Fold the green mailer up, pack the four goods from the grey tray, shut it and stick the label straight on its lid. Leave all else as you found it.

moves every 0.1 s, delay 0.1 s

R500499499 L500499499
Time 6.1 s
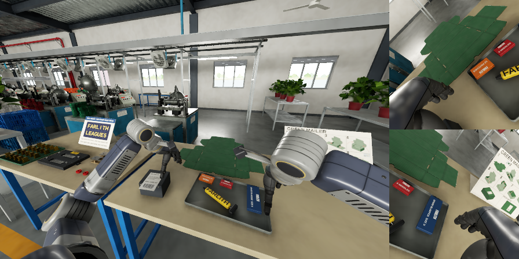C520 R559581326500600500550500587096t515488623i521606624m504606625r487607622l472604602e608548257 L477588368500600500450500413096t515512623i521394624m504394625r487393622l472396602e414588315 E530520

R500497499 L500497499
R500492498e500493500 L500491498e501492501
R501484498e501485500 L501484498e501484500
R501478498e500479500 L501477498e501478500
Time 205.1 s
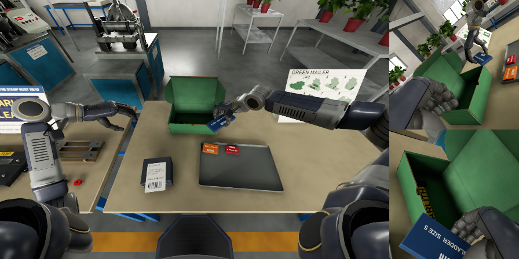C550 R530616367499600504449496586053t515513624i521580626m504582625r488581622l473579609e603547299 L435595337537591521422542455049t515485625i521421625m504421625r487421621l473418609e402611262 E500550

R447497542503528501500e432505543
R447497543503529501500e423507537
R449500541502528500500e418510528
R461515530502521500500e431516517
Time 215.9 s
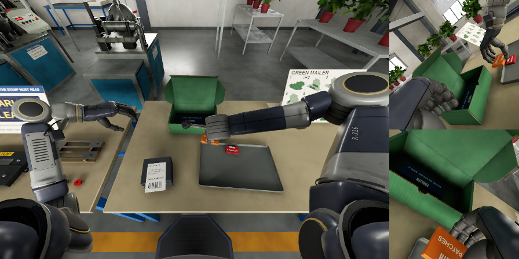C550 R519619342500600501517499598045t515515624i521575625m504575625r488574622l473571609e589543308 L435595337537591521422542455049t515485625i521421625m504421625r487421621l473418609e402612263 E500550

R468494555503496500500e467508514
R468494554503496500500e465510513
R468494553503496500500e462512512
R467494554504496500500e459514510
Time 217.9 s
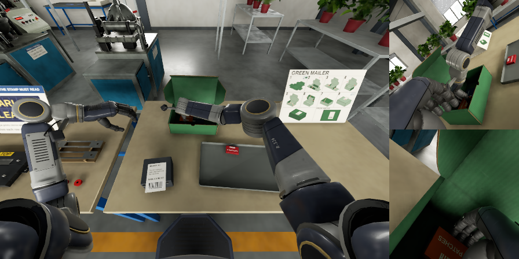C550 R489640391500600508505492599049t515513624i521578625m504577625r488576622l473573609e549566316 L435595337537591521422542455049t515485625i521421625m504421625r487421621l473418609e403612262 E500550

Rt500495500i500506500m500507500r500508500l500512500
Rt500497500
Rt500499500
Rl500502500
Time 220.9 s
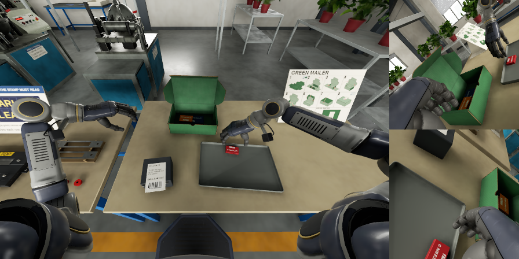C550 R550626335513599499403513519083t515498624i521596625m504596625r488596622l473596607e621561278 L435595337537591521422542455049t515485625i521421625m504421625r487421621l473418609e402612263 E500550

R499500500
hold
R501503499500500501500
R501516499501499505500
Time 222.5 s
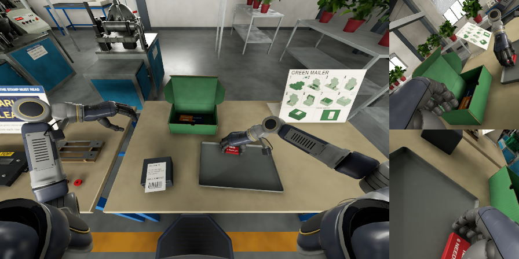C550 R550643335500600500402500517076t515501625i521590625m504594625r488592622l473591608e621578272 L435595337537591521422542455049t515485625i521421625m504421625r487421621l473418609e402612263 E500550

Rt500504500i500495500m500495500r500496500l500496500
Rt500499500i500499500m500495500r500495500
Rr500500499
Rm500495500
hold
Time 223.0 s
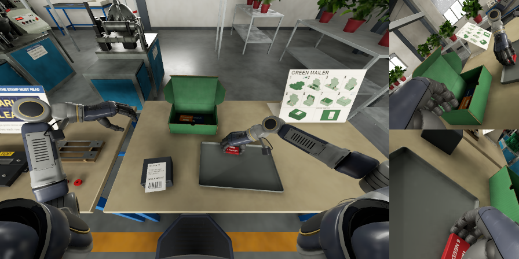C550 R550643335500600500402500517065t515504624i521583625m504585625r488583622l473582609e622578272 L435595337537591521422542455049t515485625i521421625m504421625r487421621l473418609e402612263 E500550

Rm500495500r500501500
Rt500505500i500497500m500499500r500499500l500498500
Rt500512500i500494500m500498500
Rt501519499i500490499m500496499r500498500
Rr500497500
Rt501518499i500488499m500494500l499498500
Ri500487499m500494500
hold
Rr500497500
hold
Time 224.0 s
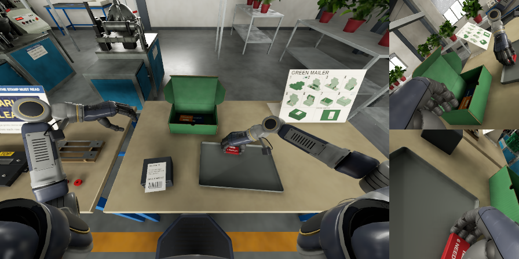C550 R550643335500600500402500517060t516507625i521582625m504583625r487583621l472579609e622577272 L435595337537591521422542455049t515485625i521421625m504421625r487421621l473418609e402612263 E500550

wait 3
R501501499
R501496499
R501490499
R501478499
R500471499e503483502
R500480499
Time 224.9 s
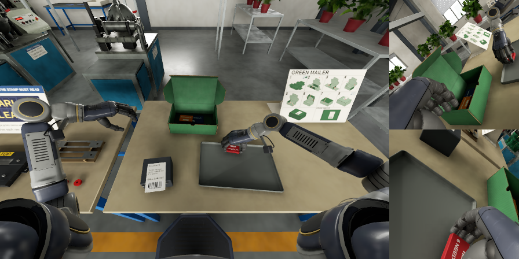C550 R551639334500600500402500517060t516507625i521582625m504582625r487582621l472579609e622575272 L435595337537591521422542454049t515485625i521421625m504421625r487421621l473418609e402612262 E500550

R499493499t499519498i499489499
R500499499
hold
R500495500
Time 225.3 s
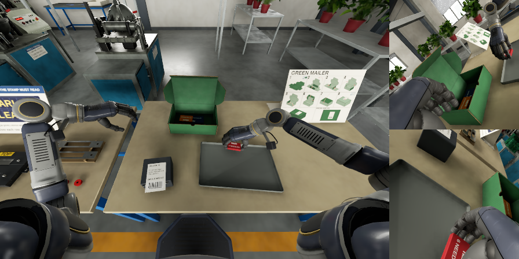C550 R550634334500600500402500517060t515507624i521582625m504582625r487583621l472579609e623572272 L435595337537591521422542455049t515485625i521421625m504421625r487421621l473418609e402612262 E500550

R497473503500503500500
R492453508500507500500e502473506
R481460522501517501500e495470518
R469479536502527501500
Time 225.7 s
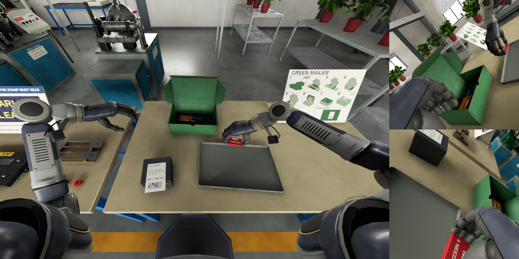C550 R549623336500600500403500523060t515507624i521582625m504583625r487583621l472579609e623566273 L435595337537591521422542455049t515485625i521421625m504421625r487421621l473418609e402612262 E500550

R464491543502533501500
R463495544502534502500
R464496542502533502500
R464496541503532501500
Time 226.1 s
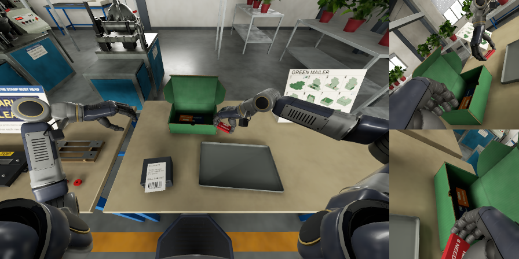C550 R535617354500600502422499563060t515507624i521582625m504583625r487583621l472579609e615554288 L435594337537591521422542454049t515485625i521421625m504421625r487421621l473418609e402611263 E500550

R464495542504532501500e452479540
R463495543504533502500e447489538
R464496544503534502500e439499537
R465498543503533501500e435505532
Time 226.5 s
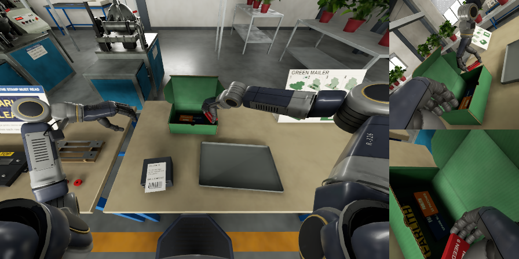C550 R517615375499600506466494594060t515507624i521582625m504583625r487583621l472579609e589546308 L435595337537591521422542455049t515485625i521421625m504421625r487421621l473418609e402612262 E500550

R470509537503529501500e438514525
R477523528502522500500e447522517
R488535515501513500500e464524510
R498541504
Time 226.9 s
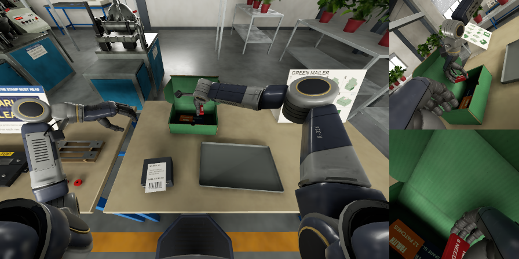C550 R505621389500600508503492600060t515507624i521582625m504583625r487583621l472579609e567553316 L435595337537591521422542454049t515485625i521421625m504421625r487421621l473418609e403612262 E500550

R503540500
R503534499
R501525499
R500517499e494508500
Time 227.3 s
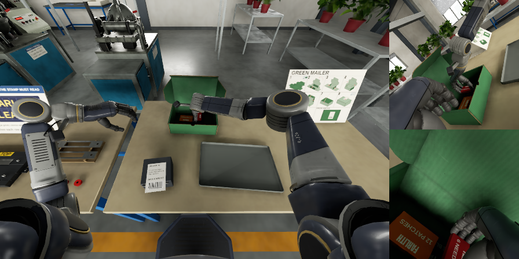C550 R505636390500600508505492600060t515507624i521582625m504583625r487583621l472579609e565560316 L435595337537591521422542455049t515485625i521421625m504421625r487421621l473418609e402612262 E500550

R501509499
Rt500515499i500491499m500496499
Rt500506500i500497500m500498500r500499500
Rt500499500i500501500m500501500r500501500l500501500
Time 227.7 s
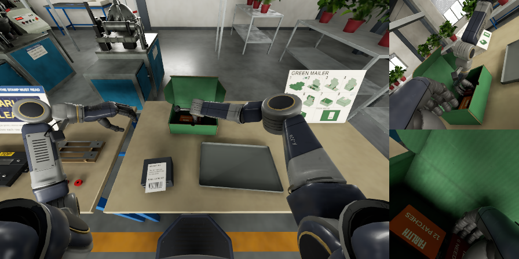C550 R505640390500600509505491600060t515507624i521582625m504583625r487583621l472579609e564562317 L435595337537591521422542455049t515485625i521421625m504421625r487421621l473418609e403612262 E500550

Rt500498500i500502500m500502500r500502500l500502500
R501501498t500497500i500503500m500504500r500504500l500504500
Rt500496500i500504500m500504500r500505500l500505500
Rt500495500i500507500m500507500r500507500l501510499
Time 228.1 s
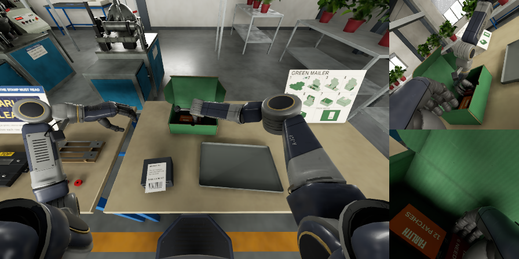C550 R505641390500600508505492600065t515505624i521584625m504585625r487585621l472581609e564563316 L435595337537591521422542454049t515485625i521421625m504421625r487421621l473418609e403612262 E500550

Rt500497500
Rt500499500
hold
hold
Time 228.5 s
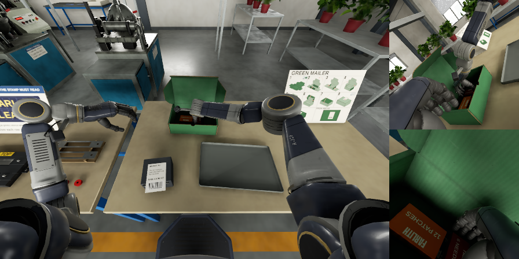C550 R505641390501600508505492600076t515501624i521591625m503592625r487592621l473591608e564563316 L435595337537591521422542455049t515485625i521421625m504421625r487421621l473418609e403612262 E500550

Rt500501500l500501500
hold
Rt500501500l499502500
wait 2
R501497499
R501478499
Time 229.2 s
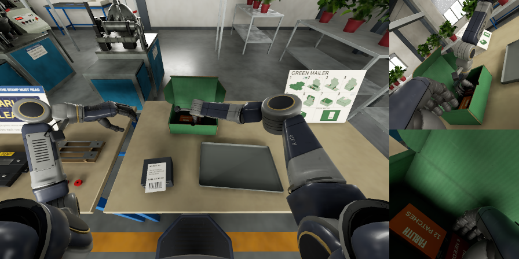C550 R505641390501600508505492600075t515502624i521591625m503592625r487592621l472591608e564563316 L435595337537591521422542455049t515485625i521421625m504421625r487421621l473418609e403612262 E500550

R501455499
R502443498l500502499e510470498
R504444494500499500500t500505500i500496500m501497500r500496500l500496501e510468497
R514456478498495500500t500513500i500488500m501488500r500488500l500495501e527469491
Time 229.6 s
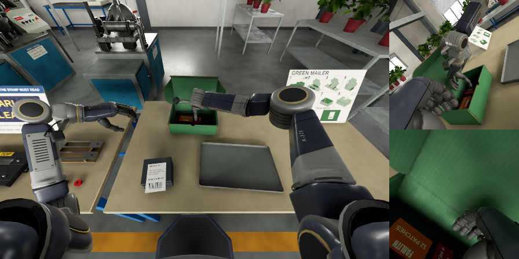C550 R505622389501600509505491599074t515502624i521591625m504592625r487592621l473591609e569550315 L435595337537591521422542455049t515485625i521421625m504421625r487421621l473418609e403612262 E500550

R525470459496490500500t500505500i500497500m500499500r500494500l499498500
R534481448496488500500t500502500i500498500m500499500l499503499
R537487444496486500500t500499500i500499500m500498500r500497500l499501498e555482471
R542490447499481501500t501507500i500494500l499498499e561487460
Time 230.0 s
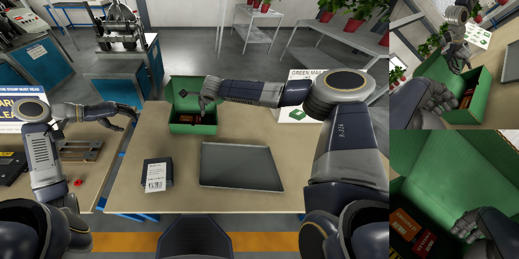C550 R514610375500600505493495600062t515509624i521585625m504587625r487584621l473584611e585542309 L435595337537591521422542455049t515485625i521421625m504421625r487421621l473418609e403612262 E500550

R546489454502476504500t500502500i500498500m500498500r500498500l499501499e570507448
R544489467505475506500t500502500i500499500m500499500r500499500l500499499e565520443
R539490480508477507500t500508500i500496500m500497500r500499500e550520445
R535492487509478507500t500501500i500499500m500499500
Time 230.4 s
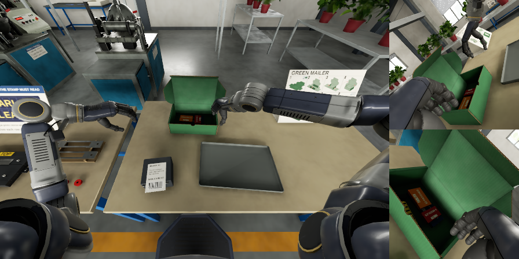C550 R532605356494600508462491592055t515512624i521581625m504583625r487581622l472584609e612542289 L435595337537591521422542455049t515485625i521421625m504421625r487421621l473418609e402612262 E500550

R532492490508480507500t500507500i500496500m500498500
R531491491508481507500t500497500i500501500m500498500e522554458
R531492491509481506500t500498500e512572464
R535492490510478507500i500501500e500578469
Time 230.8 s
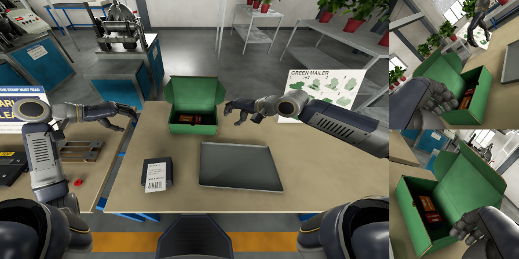C550 R546602352480597516438475574047t515518624i521578625m504581625r487580622l473582609e626557268 L435595337537591521422542455049t515485625i521421625m504421625r487421621l473418609e402612262 E500550

R539491488510475508500e490570479
R530492490508480506500e489544491
R513497494504490502500e494516500
Re499502502
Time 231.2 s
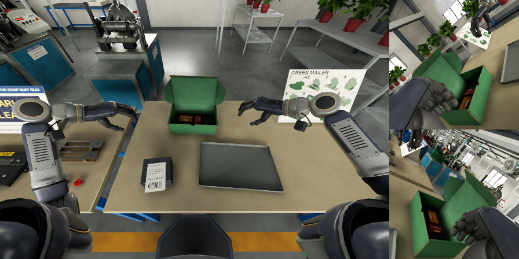C550 R560598348464591522423458548050t515515624i521579625m504580625r487580622l473582609e624584257 L435595337537591521422542455049t515485625i521421625m504421625r487421621l473418609e402612263 E500550

hold
hold
R500499500500500500500
hold
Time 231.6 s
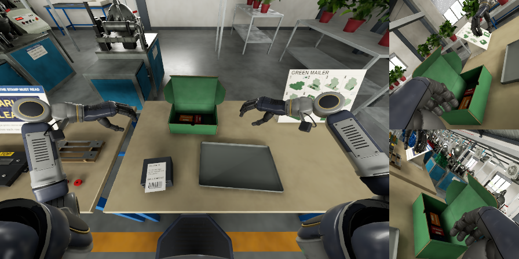C550 R560598348464591521421458545050t515515624i521579625m504580625r487580622l473582609e624585258 L435595337537591521422542455049t515485625i521421625m504421625r487421621l473418609e402612263 E500550

Le489492492
Le479485484
Le476480482
Le477478483
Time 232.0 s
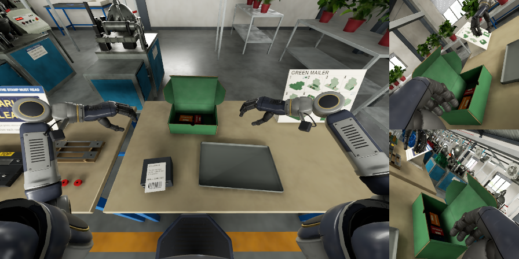C550 R560598348464591521421458545050t515515624i521579625m504580625r487580622l473582609e624585258 L435595337536591521421542454049t515485625i521421625m504421625r487421621l473418609e397608259 E500550

Le477476483
R500500499 Le478474484
Le479471484
Le481469486
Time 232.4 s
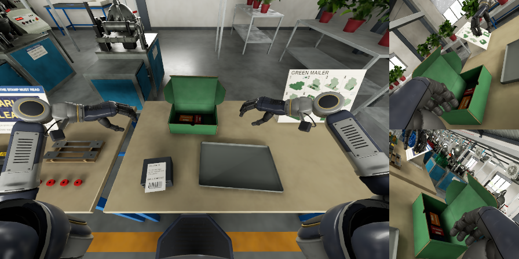C550 R560598348464591521421458545050t515515624i521579625m504580625r487580622l473582609e624585258 L435595337536591521421542454049t515485625i521421625m504421625r487421621l473418609e388598252 E500550

Le483468488
Le489476492
hold
hold
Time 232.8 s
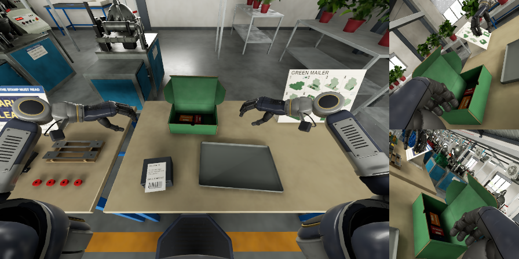C550 R560598348464591521421458545050t515515624i521579625m504580625r487580622l473582609e624585258 L435595337536591521422542454049t515485625i521421625m504421625r487421621l473418609e380585246 E500550

hold
hold
B502500500
B510502498
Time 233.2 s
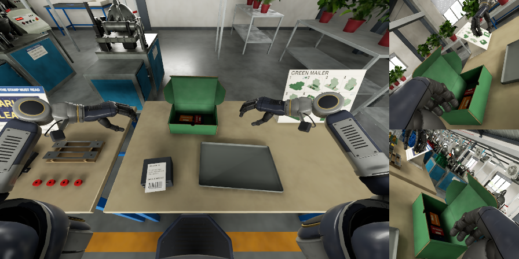C550 R560598348464591521421458545050t515515624i521579625m504580625r487580622l473582609e624585258 L435595337537591521422542455049t515485625i521421625m504421625r487421621l473418609e381585247 E500550

B522504495
B535507493
B544508492
B549509490
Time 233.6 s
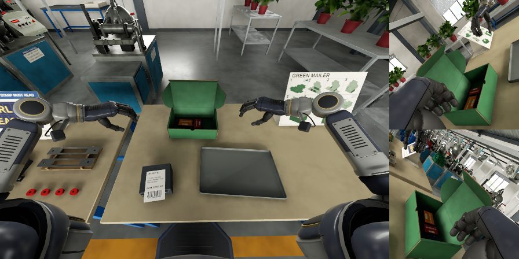C550 R560598348464591522421458545050t515515624i521579625m504580625r487580622l473582609e624585257 L435595338536591522422542455049t515485625i521421625m504421625r487421621l473418609e381586245 E500550

B550509490
B548509490
B541508492
B531506494
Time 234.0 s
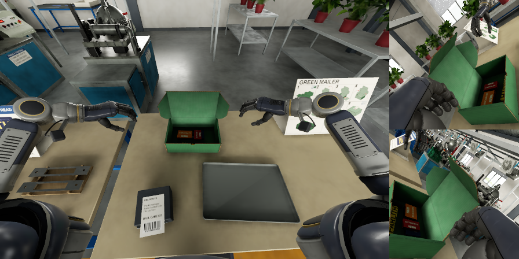C550 R560598348464591521421458545050t515515624i521579625m504580625r487580622l473582609e624585255 L435595337537591521422542454049t515485625i521421625m504421625r487421621l473418609e381585243 E500550

B519503496
hold
hold
hold
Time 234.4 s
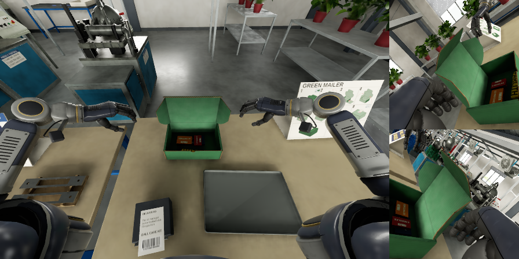C550 R560598347464591521421458545050t515515624i521579625m504580625r487580622l473582609e624585256 L435595336537591521422542454049t515485625i521421625m504421625r487421621l473418609e381585245 E500550

hold
hold
hold
hold
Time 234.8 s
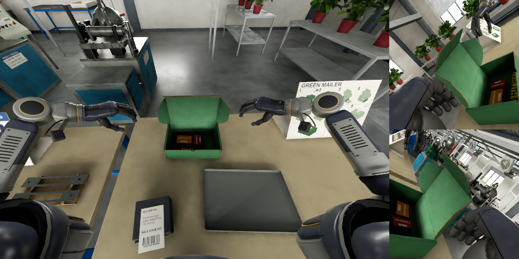C550 R560598348464591521421458545050t515515624i521579625m504580625r487580622l473582609e624585258 L435595337537591521422542454049t515485625i521421625m504421625r487421621l473418609e381585246 E500550

hold
hold
hold
R499499507490500506500 L503499510490499494500
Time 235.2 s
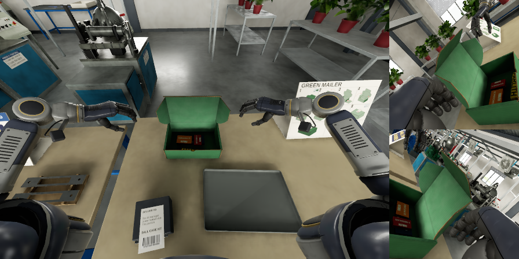C550 R560598348464591521421458545050t515515624i521579625m504580625r487580622l473582609e624585258 L435595337537591521422542455049t515485625i521421625m504421625r487421621l473418609e381585246 E500550

R498498515481501512500 L505499520480499487500
R497497519477501515500 L507500525477499485500
R497498518477501515500e491492531 L507500525477499485500e506491538
R497497516477501514500 L507499522477499485500e508491537
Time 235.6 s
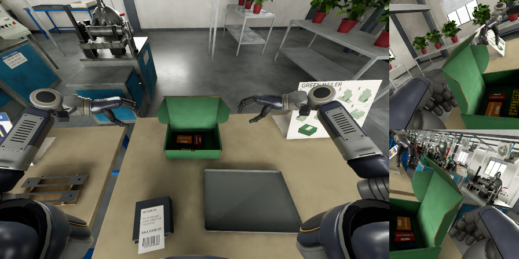C550 R559597353448585497429459557050t515515624i521579625m504580625r487580622l473582609e621583267 L438595345552585497430541442049t515485625i521421625m504421625r487421621l473418609e381583258 E500550

R497498515477502514500 L507499521477498485500
R497498516477502515500 L506500522477498486500
R497499517477501515500 L507501523477498486500
R497500516477501514500 L507501523477498485500
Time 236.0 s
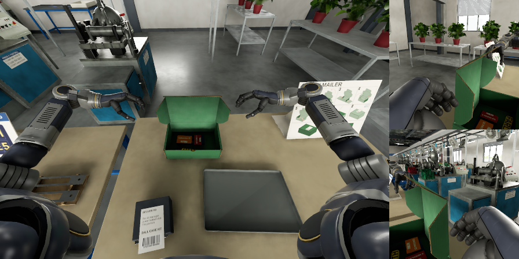C550 R557595361429563468440469573050t515515624i521579625m504580625r487580622l473582609e614581283 L442594355572562469441531425049t515485625i521421625m504421625r487421621l473418609e388581277 E500550

R497500516477502514500 L507501522477499485500
R496500515478502514500 L507501521477499486500e529506533
R495500514478501514500e471507526 L509501520477498486500e532509532
R493500513477501515500e468508525 L511503519477498485500e532507530
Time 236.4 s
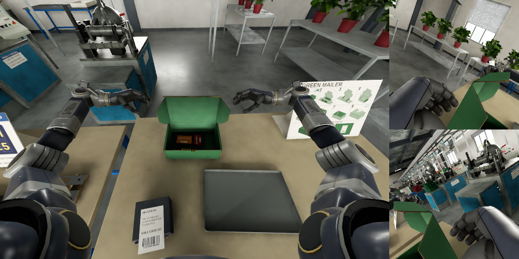C550 R555595366419537455446482582050t515515624i521579625m504580625r487580622l473582609e607582291 L445594363582535455447517417049t515485625i521421625m504421625r487421621l473418609e396582288 E500550

R488501512477501515500m500499500l500499500e470506522 L514503518478499486500l500501500e534505528
R481500509481501512500e476510513 L522501513482499489500
R473499504485501509500 L530500506487499492500
R469499497492500505500 L533499499493499495500
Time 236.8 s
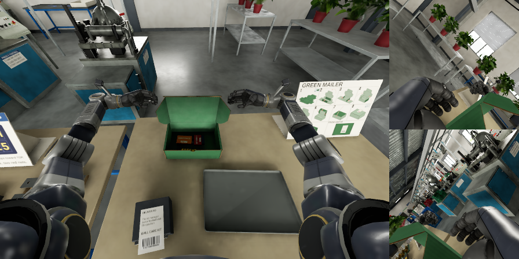C550 R548594371414504449449498586049t515515624i521579625m504579625r487580622l473581609e595586298 L453594370587504450450501413050t515485625i521421625m504421625r487421621l473419609e409586297 E500550

R467498493t500501500r500499500 L534499494t500499500r500501500
R470499491500501500500i500499500 L530499491i500501500m500501500
R474500490r500499500l500499500 L526499490501500500500m499500500l500501500
R478501488503500500500t500505500i500497500m500498500r500499500 L523501488503500500500t500495499i500503500m500501500
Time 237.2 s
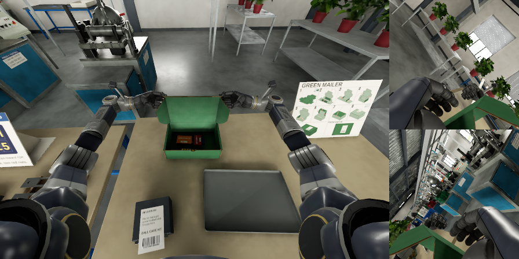C550 R535593369414499449449501586049t515515624i521579625m504579625r487579622l473581609e594594295 L466593368587499451451499413049t515485625i521421625m504421625r487421622l473419609e410593294 E500550

R481502485507500500500t500501500i500499500m500499500 L520503486507500500500t500491499i500504500m500502500e498511490
R489505481514500500500 L511506481514500500500t499500500i501500500m500501500
R496508476520500500500e504515483 L503508476520499500500i500499500
R500510474522500500500e504516480 L500510474522499500500i500498500
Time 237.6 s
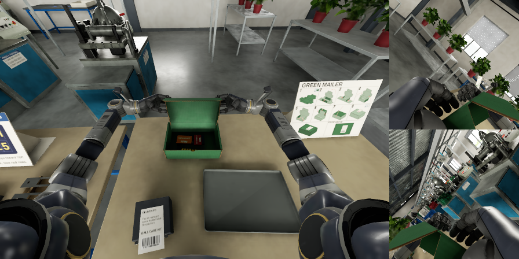C550 R528595362414507450449488585047t516516624i521577625m504578625r487579622l473581609e594600290 L473595362587507451450512414044t516482624i521423625m504422625r487421622l473420609e409599289 E500550

R500510473523500500500t499500500e502517480 L500510474523500501500t499502500
R500510474523500500500 L500510474523501501500
R500510476521500500500 L500509476521500500500t499501500
R500506484513500500500 L500505484513500499500
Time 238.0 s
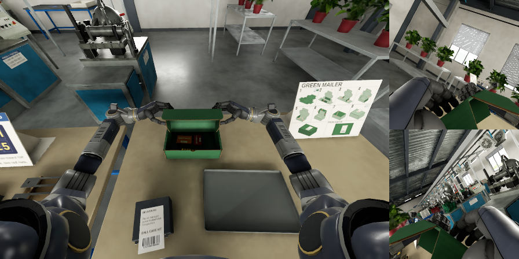C550 R529601351414525456450457575048t515515624i521578625m504578625r487578622l473581609e595610279 L473601350587525458451543424048t515485624i521422625m504422625r487421622l473420609e408609277 E500550

Rt499501500i500499500 Lt499500500
hold
Ri500498500m499499500 Lt500499500
R500501497502500500500 L501501497502500500500
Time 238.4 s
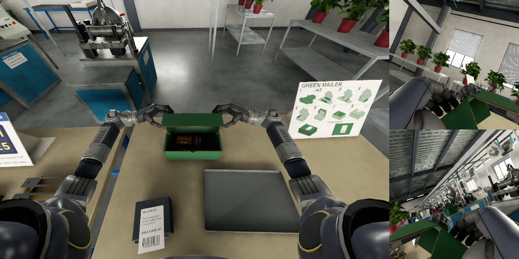C550 R529602349414527457450454573048t515515624i521579625m504578625r487578622l473581609e595611278 L473602349587526458451546426049t515486624i521422625m504422625r487421622l473420609e408610276 E500550

R499507489510500500500t498501500 L500508489510500501500
R498514481518499500500t498496500i500503500m500504500r500504500l499504500 L499515481518500501500t500504500i500495500m500495500r500495500l500495500
R499518480521498499500t498492500i500507500m500509499r500508500l499508500 L498517480521502502500t499508500i500491500m500492500r500493500l500495501e502509488
R501517484521496496500t499491500i500509500m500509499r500507500e500502496 L498516484521505505500t500509500e499501496
